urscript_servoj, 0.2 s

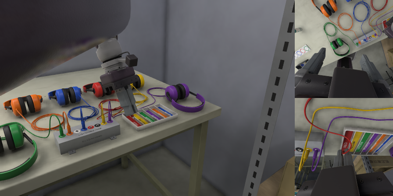R joints -15 88 5 51 -20 55 -29, 500 -139 49, -21 -35 -91, 85 -53 1, 7. L joints -12 24 18 106 0 31 12, 423 112 294, 0 0 -100, 0 -100 0, 94. Torso joints 821. Camera -59 -245 328, 92 9 -39, 10 -100 0
servoj([-0.2556, 1.5435, 0.0883, 0.8864, -0.3515, 0.9580, -0.5058]) # right
rq_move(237) # right
servoj([-0.2110, 0.4265, 0.3205, 1.8490, -0.0012, 0.5456, 0.2112]) # left
rq_move(0) # left
set_torso([0.821])

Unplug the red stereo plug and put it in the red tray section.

servoj([-0.2515, 1.5483, 0.0910, 0.8841, -0.3520, 0.9521, -0.5081]) # right
rq_move(255) # right
